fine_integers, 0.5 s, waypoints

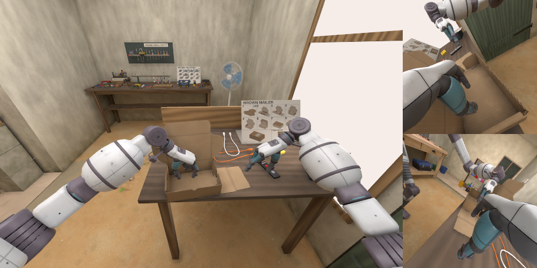R 727 -270 911, -5 24 -97, -17 96 24, 68, tips 22 -4 153, 22 115 154, 8 54 93. L 715 72 880, 0 0 -100, -14 99 0, 28, tips 21 -25 153, 22 -92 154, 9 -54 90. Base. Head 0 31. Camera 228 0 1413, 85 0 -52, 0 -100 0
72740,-27030,91145,2688,-30811,-3750,6833,2158,-395,15326,2150,11539,15443,837,5416,9285,71471,7215,88007,2165,-31329,-62,2815,2118,-2456,15340,2170,-9218,15428,873,-5402,9007,0,0,0,-2,5497

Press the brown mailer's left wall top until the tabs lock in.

72554,-27027,91080,2685,-30813,-3747,3801,2150,1737,15320,2145,9369,15442,840,5446,9305,69912,12465,92949,1555,-31385,-72,2994,2114,-2314,15340,2166,-9324,15428,872,-5436,9277,-14,-9,0,0,5495
